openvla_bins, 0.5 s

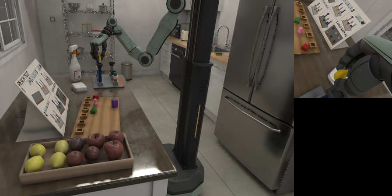R -327 -274 1463, -9 94 32, -62 21 -76, 17, tips 20 39 149, 31 76 150, 7 73 149, -13 52 67. Base. Camera 1462, 4 -92 -39

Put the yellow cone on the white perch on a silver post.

103 98 212 126 184 151 4 128 128 128 128 128 128 128 128 128 128 128 128 128 128 128
